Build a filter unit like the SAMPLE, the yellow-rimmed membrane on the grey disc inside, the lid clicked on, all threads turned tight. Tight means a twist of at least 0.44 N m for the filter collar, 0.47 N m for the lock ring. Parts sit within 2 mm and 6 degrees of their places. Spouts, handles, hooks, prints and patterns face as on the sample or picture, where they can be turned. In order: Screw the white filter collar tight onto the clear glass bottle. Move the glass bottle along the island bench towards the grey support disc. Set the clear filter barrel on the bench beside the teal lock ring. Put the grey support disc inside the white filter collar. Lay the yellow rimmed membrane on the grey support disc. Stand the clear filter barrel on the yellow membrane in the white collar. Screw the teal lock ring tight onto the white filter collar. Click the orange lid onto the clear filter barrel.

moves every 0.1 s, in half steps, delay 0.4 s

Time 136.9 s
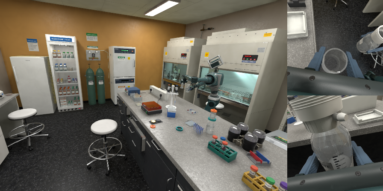C516 R709646854412524458457501590069e822611904 L676615826497573568600500503046e681574713

B521492497
B526490496
B531488496
B535486496
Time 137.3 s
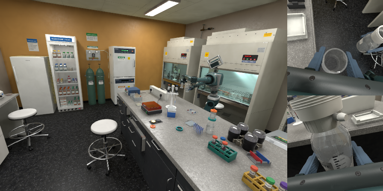C516 R708646857412524459458500591069e822611906 L675615829498573568600500503046e680574716

B540484495
B545482494
B549481493
B553479492
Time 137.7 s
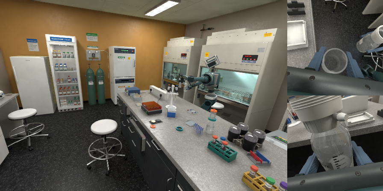C516 R702646869412524460459500591069e818611916 L669615842499573568600500502046e674574728

B555478492
B558477492
B562476492
B564475491
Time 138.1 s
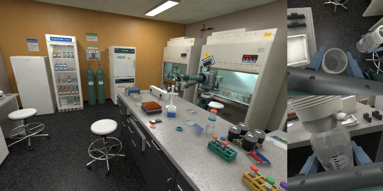C516 R693646890411524461460501592069e810611934 L660615864500573568600500500046e663574748

B566474491
B567473491
B567473491
B567473491
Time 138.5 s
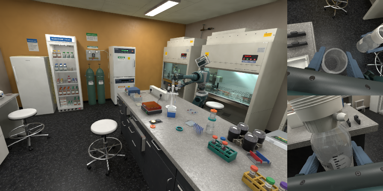C516 R682646918410524464463500593069e801611958 L648615892502573568600500497046e649574776

B567474491
B567474491
B565474491
B564474491
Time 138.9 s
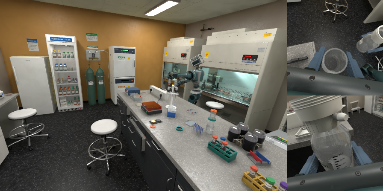C516 R671646949409524466465501594069e791611986 L636615924504573568600500495046e633574808

B562475491
B561476491
B558477492
B554479493
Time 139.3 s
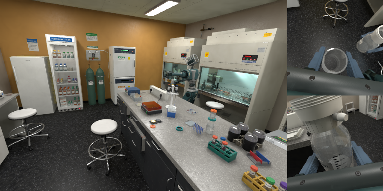C516 R661646980408524469468501595069e781611999 L625615956506573568600500492046e619574840

B550481493
B546482493
B542483494
B538485495
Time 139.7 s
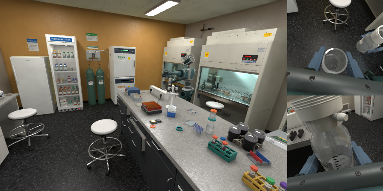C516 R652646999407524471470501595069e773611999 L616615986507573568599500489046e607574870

B533487496
B528489496
B522491497
B517494498
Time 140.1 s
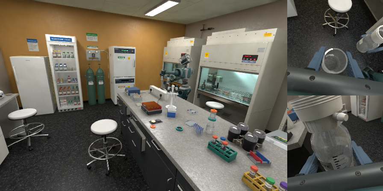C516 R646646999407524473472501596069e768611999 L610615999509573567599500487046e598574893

B512496499
B506498499
B503499501
B505498505
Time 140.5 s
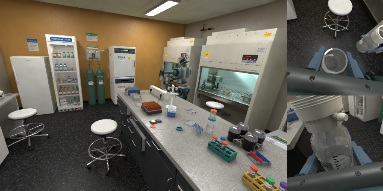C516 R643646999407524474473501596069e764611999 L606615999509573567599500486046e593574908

B511497511
B518495518
B525494524
B530493529
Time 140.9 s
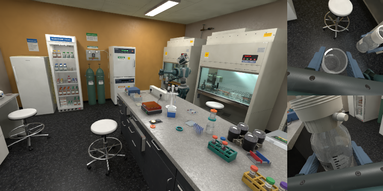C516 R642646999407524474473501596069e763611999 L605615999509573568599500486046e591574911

B535492535
B540491540
B546490545
B550489549
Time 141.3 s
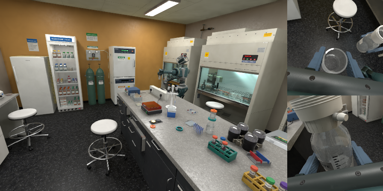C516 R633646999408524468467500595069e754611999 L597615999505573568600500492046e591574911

B554488554
B558487557
B561487560
B564487563
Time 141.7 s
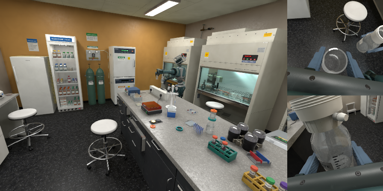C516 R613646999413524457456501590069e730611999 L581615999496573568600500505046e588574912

B567486566
B569486568
B570486569
B571486570
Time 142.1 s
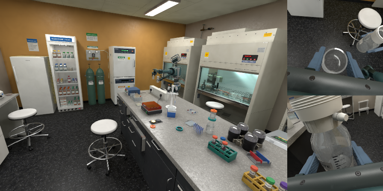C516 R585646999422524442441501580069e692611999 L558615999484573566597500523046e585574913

B572486571
B571486570
B570486569
B569486568
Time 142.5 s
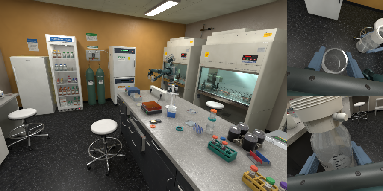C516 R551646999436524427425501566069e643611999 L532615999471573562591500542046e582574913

B567486566
B564487564
B562487561
B559488558
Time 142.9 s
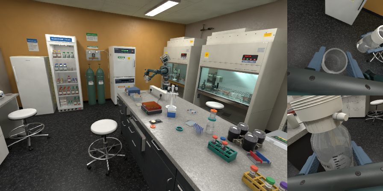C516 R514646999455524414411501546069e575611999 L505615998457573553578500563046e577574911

B555488554
B551489551
B546489546
B541491541
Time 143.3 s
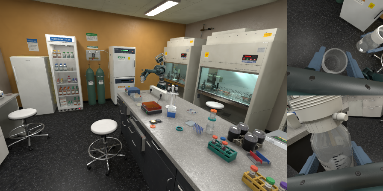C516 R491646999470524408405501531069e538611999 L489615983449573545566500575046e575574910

B536492536
B530493530
B525493525
B519495519
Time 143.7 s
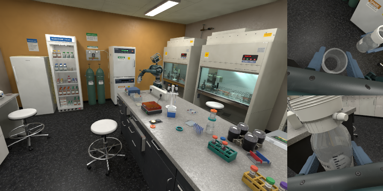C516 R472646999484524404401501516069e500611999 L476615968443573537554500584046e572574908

B513497513
B507498507
B503499502
B503499501
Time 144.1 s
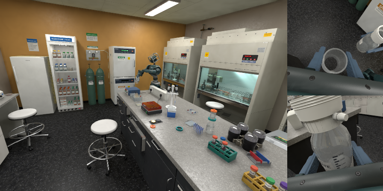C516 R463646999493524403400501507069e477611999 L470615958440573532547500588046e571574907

B507499501
B511498502
B515498503
B519497504
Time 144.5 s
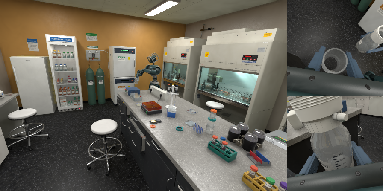C516 R461646998495524403400501506069e471611999 L469615956439573530545500589046e571574907

B523496505
B527496506
B530495506
B533495507
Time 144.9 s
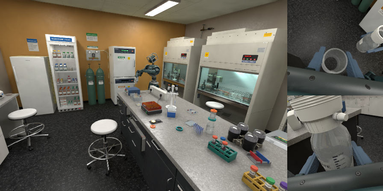C516 R456646996495524403400501505069e467611999 L465615954439573530544500590046e567574906

B537494508
B540494509
B543493509
B547493509
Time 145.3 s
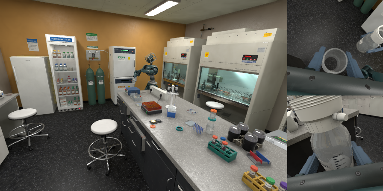C516 R443646990497524403400501503069e450611999 L453615948438573529542500591046e555574902

B550492510
B552492511
B555492512
B558491512
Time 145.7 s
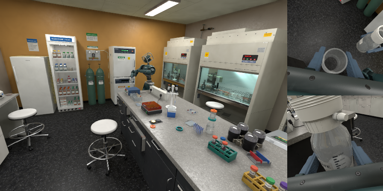C516 R428646984500524403400500500069e435611999 L439615942438573527540500592046e545574899

B560491513
B562491513
B564490513
B566490514
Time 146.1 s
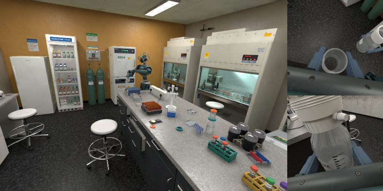C516 R407646973503524403400501497069e410611999 L420615932437573525537500593046e527574893

B568490514
B569490514
B570489515
B571489515
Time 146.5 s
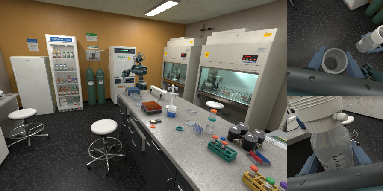C516 R383646960507524403400500493069e381611999 L397615919436573523533500594046e506574885

B573489515
B574489516
B574489516
B575489515
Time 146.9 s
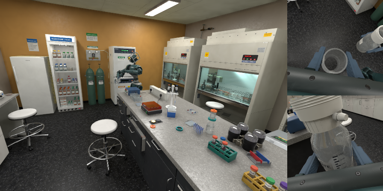C516 R357646944511524404401501489069e350611999 L372615905435573520529500596046e483574875

B575489515
B574489516
B574489516
B573489515
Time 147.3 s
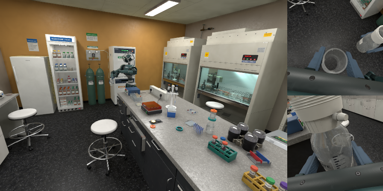C516 R329646927516524404401501484069e317611999 L347615887434573516524500597046e460574863

B572489515
B572489515
B571489515
B569489515
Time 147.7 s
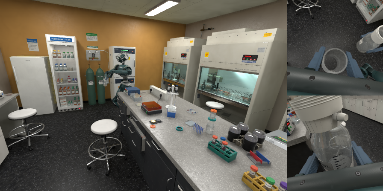C516 R303646907520524405402501479069e284611999 L322615869433573513520500598046e436574850

B567490514
B566490513
B565490513
B563491513
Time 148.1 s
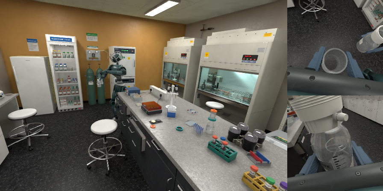C516 R278646888525524406403501475069e254611999 L299615850433573510515500599046e414574837

B560491513
B557491512
B555491512
B553492511
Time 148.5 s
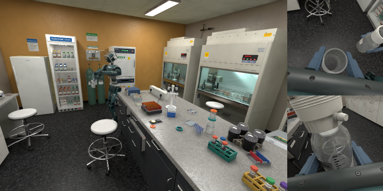C516 R257646869529524407404501471069e226611992 L279615832432573507511500599046e394574823

B550493510
B547493510
B543493509
B540494508
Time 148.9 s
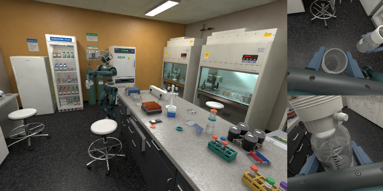C516 R239646852532524408406501467069e203611973 L263615816432573505507500600046e377574811

B537494508
B534495508
B530495506
B526496505
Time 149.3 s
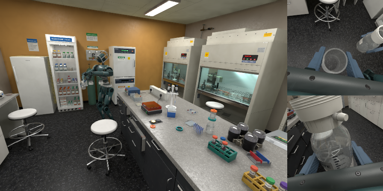C516 R224646837535524409407501464069e185611957 L249615802432573503505500600046e364574800

B522496505
B519497504
B515498503
B511498502
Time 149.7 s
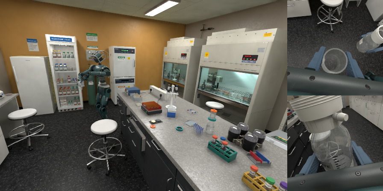C516 R215646827537524410407501462069e172611945 L241615792432573502502500600046e354574792

B507499502
B504499501
hold
B504500502
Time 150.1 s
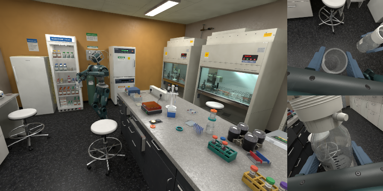C516 R210646821538524411408501461069e165611938 L236615787432573501501500600046e349574788

B509500504
B513499506
B517499508
B521499510
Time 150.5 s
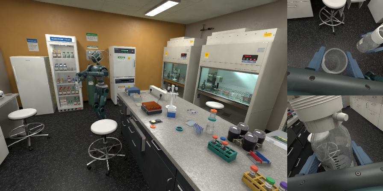C516 R209646820538524411408501461069e163611936 L235615786432573500501500600046e347574787

B524498511
B528498513
B532498515
B536498517
